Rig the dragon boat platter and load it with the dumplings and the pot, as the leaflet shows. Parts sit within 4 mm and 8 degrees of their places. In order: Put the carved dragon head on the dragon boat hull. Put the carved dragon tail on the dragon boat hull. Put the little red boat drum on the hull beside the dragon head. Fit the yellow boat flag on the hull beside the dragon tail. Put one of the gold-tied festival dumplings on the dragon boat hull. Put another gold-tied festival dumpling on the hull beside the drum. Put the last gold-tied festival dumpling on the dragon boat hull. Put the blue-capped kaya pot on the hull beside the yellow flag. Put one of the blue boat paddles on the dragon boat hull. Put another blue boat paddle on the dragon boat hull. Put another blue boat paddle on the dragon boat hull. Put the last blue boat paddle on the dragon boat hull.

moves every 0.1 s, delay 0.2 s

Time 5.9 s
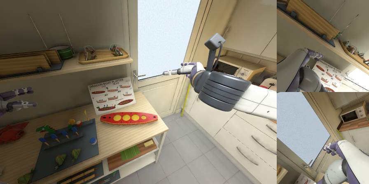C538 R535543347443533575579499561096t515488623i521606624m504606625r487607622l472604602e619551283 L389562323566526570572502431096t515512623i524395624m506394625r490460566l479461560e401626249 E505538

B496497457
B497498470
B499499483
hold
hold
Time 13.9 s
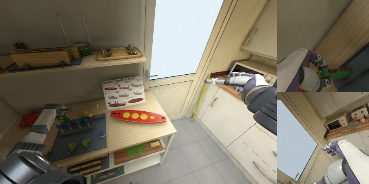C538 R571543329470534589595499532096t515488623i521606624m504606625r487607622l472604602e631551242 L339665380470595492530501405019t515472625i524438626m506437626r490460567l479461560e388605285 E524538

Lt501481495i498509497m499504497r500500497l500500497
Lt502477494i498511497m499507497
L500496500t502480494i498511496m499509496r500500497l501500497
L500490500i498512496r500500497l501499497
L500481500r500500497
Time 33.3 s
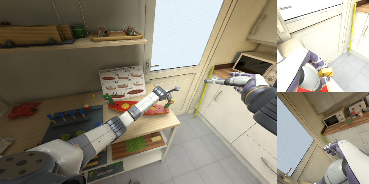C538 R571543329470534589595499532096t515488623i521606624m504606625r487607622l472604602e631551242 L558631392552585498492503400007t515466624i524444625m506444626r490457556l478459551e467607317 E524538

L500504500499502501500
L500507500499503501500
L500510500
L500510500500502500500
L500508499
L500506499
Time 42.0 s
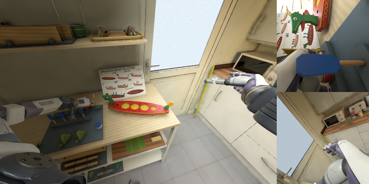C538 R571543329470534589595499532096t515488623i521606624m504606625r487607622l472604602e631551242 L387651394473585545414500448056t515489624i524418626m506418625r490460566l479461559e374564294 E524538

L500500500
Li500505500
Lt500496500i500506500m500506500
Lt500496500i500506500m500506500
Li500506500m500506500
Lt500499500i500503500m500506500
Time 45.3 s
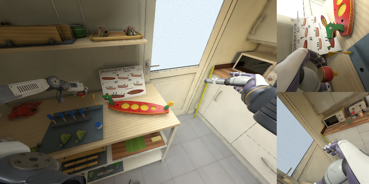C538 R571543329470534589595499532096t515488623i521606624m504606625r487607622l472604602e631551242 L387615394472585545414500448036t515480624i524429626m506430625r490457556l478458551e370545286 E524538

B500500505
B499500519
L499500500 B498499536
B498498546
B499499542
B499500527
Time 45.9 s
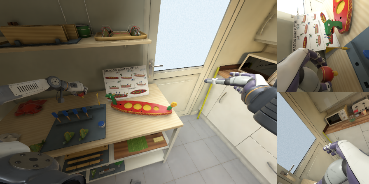C538 R571543329470534589595499532096t515488623i521606624m504606625r487607622l472604602e630551244 L387615394472585545414499448036t515480624i524429626m506430625r490457556l478458551e368545284 E524538

hold
hold
hold
hold
hold
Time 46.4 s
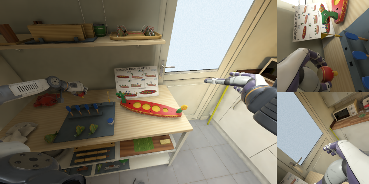C538 R571543329470534589595499532096t515488623i521606624m504606625r487607622l472604602e630551242 L387615394473585545414500448036t515480624i524429626m506430625r490457556l478458551e369545286 E524538

hold
hold
hold
hold
hold
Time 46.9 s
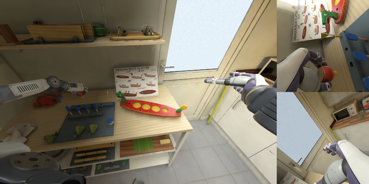C538 R571543329470534589595499532096t515488623i521606624m504606625r487607622l472604602e631551242 L387615394472585545414500448036t515480624i524429626m506430625r490457556l478458551e370545286 E524538

L500500500t502488498
L505499503
L513497506500499500500
L522495511500498500500
L530493514500497500500
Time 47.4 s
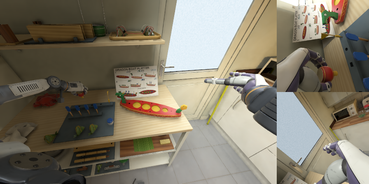C538 R571543329470534589595499532096t515488623i521606624m504606625r487607622l472604602e631551242 L389615395472585545414500448036t515480624i524429626m506430625r490457556l478458551e370546287 E524538

L539492519500497500500
L545490522500496500500
L550489524500495500500
L554487523501495500500
L557487520501495500500
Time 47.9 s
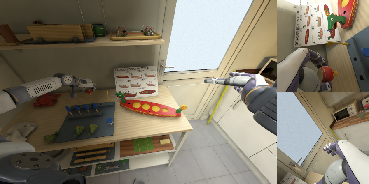C538 R571543329470534589595499532096t515488623i521606624m504606625r487607622l472604602e631551242 L406611404470585543417500444036t515480624i524429626m506430625r490457556l478458551e374560296 E524538

L558486517501495500500
L559486512500494500500
L559487508500495501500
L560487502501495501500
L560488498501495501500
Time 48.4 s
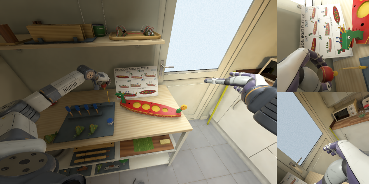C538 R571543329470534589595499532096t515488623i521606624m504606625r487607622l472604602e631551242 L436604413466585540423500436036t516480624i524429626m506430625r490457556l478458551e389575312 E524538

L560490493500495500500e534509523
L560496491500495500500e535509521
L556510490500495500500
L549526490500496500500
L535542493
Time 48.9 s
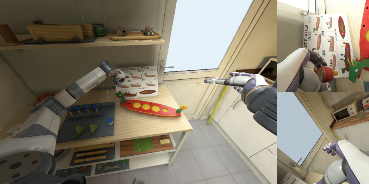C538 R571543329470534589595499532096t515488623i521606624m504606625r487607622l472604602e630551242 L465601410463585538429500429036t516480624i524429626m506430625r490457556l478458551e406581323 E524538

L520553496500499500500
L508558498
L502555499
L500548500
L500540500
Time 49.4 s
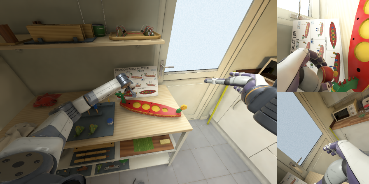C538 R571543329470534589595499532096t515488623i521606624m504606625r487607622l472604602e631551242 L475623408462585536431500428036t516480624i524429626m506430625r490457556l478458551e414591322 E524538

L500530500
L500520500
L499510500
hold
hold
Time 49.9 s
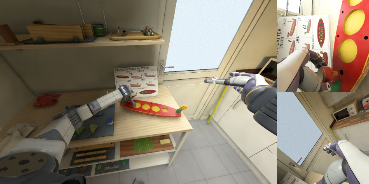C538 R571543329470534589595499532096t515488623i521606624m504606625r487607622l472604602e631551242 L475639408462585536431500428036t516480624i524429626m506430625r490457556l478458551e415596319 E524538

hold
Lt500488498
L500500500
hold
L501502500498500499500
L501503500497499498500
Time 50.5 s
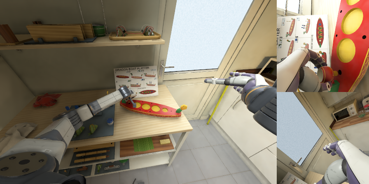C538 R571543329470534589595499532096t515488623i521606624m504606625r487607622l472604602e631551242 L475639408462585537431500428036t515480624i524429626m506430625r490457556l478458551e415596319 E524538

L501504500497499498500
L500505500497500499500
L500507500
L500508500
L501509500
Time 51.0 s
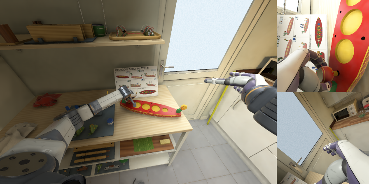C538 R571543329470534589595499532096t515488623i521606624m504606625r487607622l472604602e631551242 L475642408464587532431498428036t515480624i524429626m506430626r490457556l478458551e416597320 E524538

L500510500
L500511500
L499511499e500501500
L500508499
L500505500
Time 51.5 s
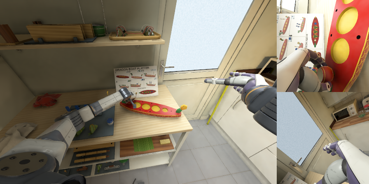C538 R571543329470534589595499532096t515488623i521606624m504606625r487607622l472604602e631551242 L476646408464587532431498428036t515480624i524429626m506430626r490457556l478458551e417598319 E524538

L500503500
hold
hold
Lt501494499i500504499m500502499
L500500500t500501500i500501500m500501500
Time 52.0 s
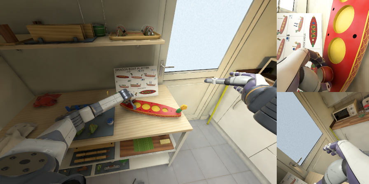C538 R571543329470533589595499532096t515488623i521606624m504606625r487607622l472604602e631551242 L476648408464587533431498428036t515480624i524429626m506430625r490457556l478458551e417598319 E524538

Lt500502500i500498500m500498500
Lt500504500i500495500m500496500
Lt500508500i500489500m500488500r500501502l500501501
Li500491500m500490500r501503503l501503503
Lt500503500r500502506l500501504
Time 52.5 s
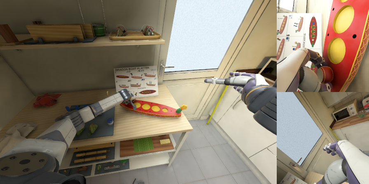C538 R571543329470534589595499532096t515488623i521606624m504606625r487607622l472604602e631551242 L476648408464587532431498428050t515487624i524421626m506422626r490458557l478459551e417598319 E524538

L500499501r500501504l500501503
L500494500i500500499r500500503l500500506
L501487499i500501500r500500502
L501477498r500500502
L502470498r500500502
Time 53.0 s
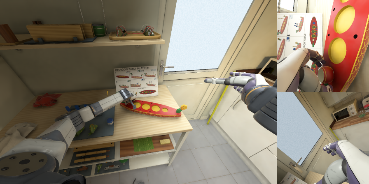C538 R571543329470534589595499532096t515488623i521606624m504606625r487607622l472604602e631551242 L476646408464587532431498428055t514488624i524418625m506418626r490460562l478461558e416597319 E524538

L501461498r500500502
L500455498500501500500r500500502
L492450498500504500500r500500502
L484449498500508500500
L472455498500512500500
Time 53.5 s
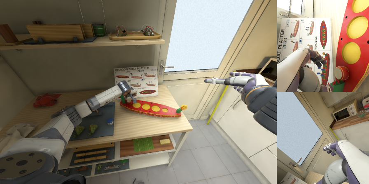C538 R571543329470533589595499532096t515488623i521606624m504606625r487607622l472604602e630551242 L475626407464587534430499429054t514488624i524419626m506418626r490460565l478460559e412591321 E524538

L462463499500515500500
L454475501500518500500
L451484502500519500500
L451494502500519499500
L451502501500519499500
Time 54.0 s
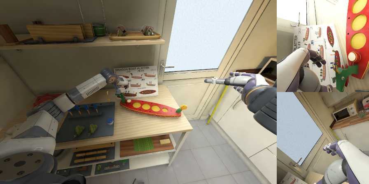C538 R571543329470533589595499532096t515488623i521606624m504606625r487607622l472604602e631551242 L458610407474587542414498450054t514488624i524419626m506418626r490460566l478460559e395579315 E524538

L452509502500519500500
L455513502500518500500
L462516504500515500500
L469519505500512500500
L481518507500508500500
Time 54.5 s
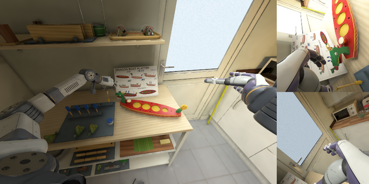C538 R571543329470534589595499532096t515488623i521606624m504606625r487607622l472604602e631551242 L434615408489587549402499479054t514488624i524419626m506418626r490460566l478460559e385574307 E524538

L490516507
L497510505
L500505502
hold
hold
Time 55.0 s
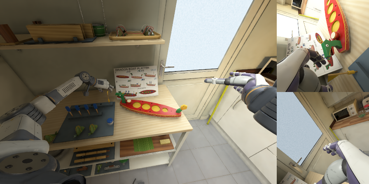C538 R571543329470534589595499532096t515488623i521606624m504606625r487607622l472604602e631551242 L430620410492587549401499485054t514488624i524419626m506418626r490460566l478460559e387577308 E524538

hold
L499504505498500500500t501489500i500511500m500511500
L497510509497500499500t501488500i500512500m500512500e511504510
L497517513497500499500t500488500i500512500m500512500e515507512
L497521513t500497500
L499520511499500500500t500497500m500504500
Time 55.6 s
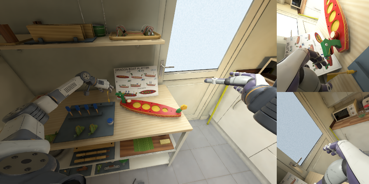C538 R571543329470533589595499532096t515488623i521606624m504606625r487607622l472604602e631551242 L430623412492588547401500485035t515479624i524429626m506428626r490460566l478460559e390579311 E524538

L499515508t500499499i500502499m500502499
L499508504t500494499i499504499m500504499r500500499l501500499
L500503501t500499500i500501500m500501500r500500501l501501500
Lt500495500i500502500m500502500r500500499l501500499
Lt500501500i500498500m500498500r500500501l500500501
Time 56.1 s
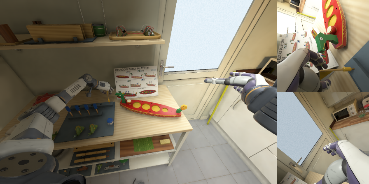C538 R571543329470534589595499532096t515488623i521606624m504606625r487607622l472604602e631551242 L429630416493589545401500484023t515473624i523435625m506434625r490460565l479460559e395582314 E524538

Lt500501500
hold
Lt500497500i500504500m500504500
Li500503500
Li500504500
